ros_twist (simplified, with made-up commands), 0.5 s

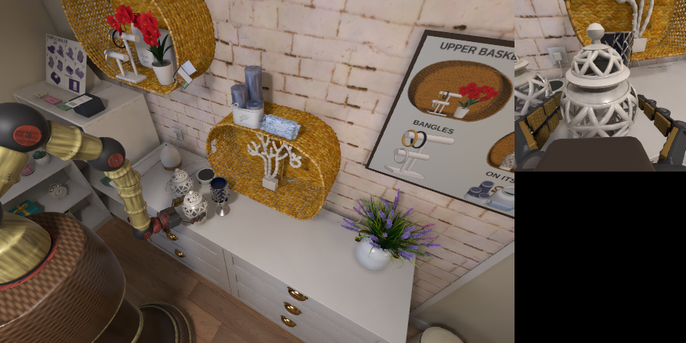R 594 -99 118, 92 -27 -27, -28 -96 0, 132. Base. Camera 65 -723 1113, 63 33 -70, 47 -88 0

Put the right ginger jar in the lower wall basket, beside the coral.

twist: {linear: {x: 0.012, y: -0.003, z: -0.004}, angular: {x: 0.00, y: 0.00, z: 0.00}}
gripper: {position: 0.132}
cmd_vel: {linear: {x: 0.000, y: 0.000}, angular: {z: 0.000}}
